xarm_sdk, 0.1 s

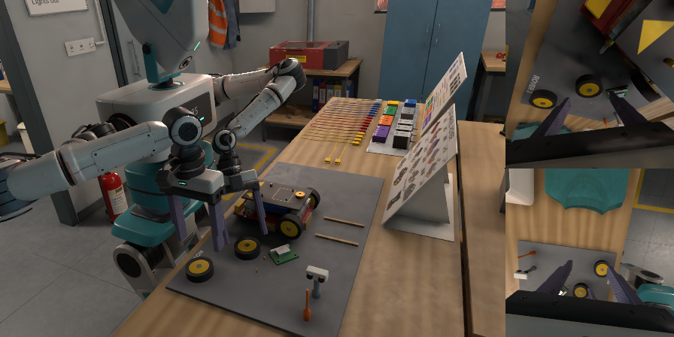R 341 -296 177, 0 0 -100, -100 1 0, 84. L 355 -119 65, 40 -40 -82, 70 71 0, 94. Base. Camera 732 -789 658, -41 79 -46, 90 43 -5
right.set_servo_cartesian([340.7, -295.6, 177.1, -179.8, 0.2, -90.7])
right.set_gripper_position(556)
left.set_servo_cartesian([355.3, -119.2, 64.7, -179.9, 34.9, 135.2])
left.set_gripper_position(623)
base.move(0.0, 0.0, 0.0)

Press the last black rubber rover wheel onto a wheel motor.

right.set_servo_cartesian([340.6, -295.6, 177.1, -179.9, 0.2, -90.7])
left.set_servo_cartesian([356.3, -119.2, 60.4, -180.0, 34.8, 135.4])
